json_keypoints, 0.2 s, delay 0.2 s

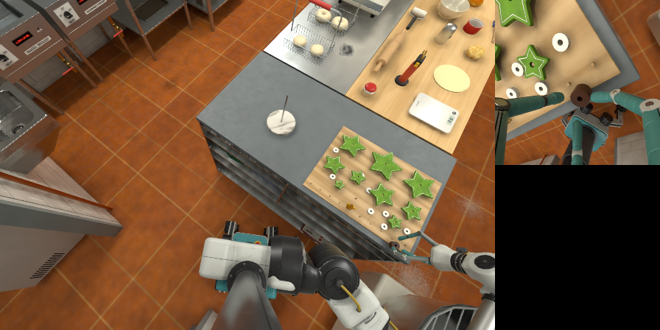R 143 -608 57, 21 27 -94, -98 10 -19, 44, tips 0 -28 199, 25 14 200, -24 14 200. Base. Camera 37 -5 1027, 36 6 -93, 14 -99 -1
{"arm": {"points": [118.1, -641.3, 169.7, 174.4, -611.7, 63.1, 112.2, -605.2, 51.1], "thumb": [0.0, -28.4, 199.5], "index": [24.5, 14.1, 199.5], "middle": [-24.4, 13.6, 199.5]}, "base": [0.0, 0.0, 0.000]}

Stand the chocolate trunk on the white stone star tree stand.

{"arm": {"points": [111.6, -636.8, 150.7, 176.3, -617.2, 46.6, 116.4, -602.1, 31.6], "thumb": [0.0, -28.5, 199.7], "index": [24.2, 14.5, 199.6], "middle": [-24.8, 13.7, 199.6]}, "base": [0.0, 0.2, 0.000]}
